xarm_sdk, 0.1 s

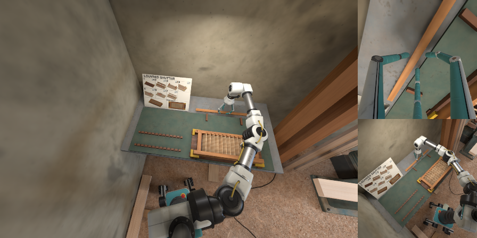R 655 -545 41, -1 0 -100, -94 34 1, 53, tips 0 -33 200, 28 16 200, -28 17 200. Base. Camera 119 -25 998, 49 -10 -86, -21 -98 -1
arm.set_servo_cartesian([655.4, -545.2, 41.5, 179.7, -0.2, -109.9])
arm.set_gripper_position(256)
arm.move_thumb(0.0, -32.8, 199.6)
arm.move_index(28.3, 16.2, 199.6)
arm.move_middle(-28.2, 16.7, 199.9)
base.move(0.0, 0.0, 0.0)

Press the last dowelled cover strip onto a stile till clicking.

arm.set_servo_cartesian([655.4, -545.2, 35.6, 180.1, -0.1, -109.4])
arm.move_thumb(0.0, -33.5, 199.8)
arm.move_index(28.3, 16.2, 199.7)
arm.move_middle(-28.6, 16.2, 200.0)
